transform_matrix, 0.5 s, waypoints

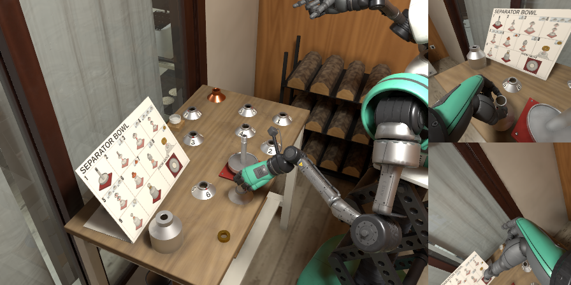R 456 -55 1343, 50 80 -33, 84 -54 -5, 72, tips 15 -12 123, 15 105 124, 6 44 75, -10 40 66, -21 39 60. L 418 319 888, 55 -21 -80, -36 -93 0, 12, tips 15 -28 124, 16 -66 125, 6 -44 71, -10 -40 62, -21 -39 56. Base. Camera -147 1136 1846, 50 -60 -63, -77 -63 -2
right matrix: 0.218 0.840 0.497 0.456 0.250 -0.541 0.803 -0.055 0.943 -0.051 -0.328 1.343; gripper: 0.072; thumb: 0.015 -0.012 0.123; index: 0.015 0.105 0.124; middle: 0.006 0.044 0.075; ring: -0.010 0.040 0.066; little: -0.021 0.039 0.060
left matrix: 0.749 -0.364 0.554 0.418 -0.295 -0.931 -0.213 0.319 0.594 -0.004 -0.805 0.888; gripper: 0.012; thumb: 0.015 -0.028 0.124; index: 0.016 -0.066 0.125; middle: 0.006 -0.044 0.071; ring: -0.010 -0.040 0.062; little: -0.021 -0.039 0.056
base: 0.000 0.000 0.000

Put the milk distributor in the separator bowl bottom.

right gripper: 0.071; index: 0.016 0.106 0.124; middle: 0.006 0.043 0.075; ring: -0.010 0.041 0.066; little: -0.021 0.039 0.059
left matrix: 0.748 -0.364 0.555 0.426 -0.295 -0.931 -0.213 0.307 0.594 -0.005 -0.804 0.955; gripper: 0.000; thumb: 0.016 -0.035 0.122; index: 0.016 -0.060 0.123; middle: 0.006 -0.044 0.065; ring: -0.009 -0.041 0.057; little: -0.021 -0.040 0.052
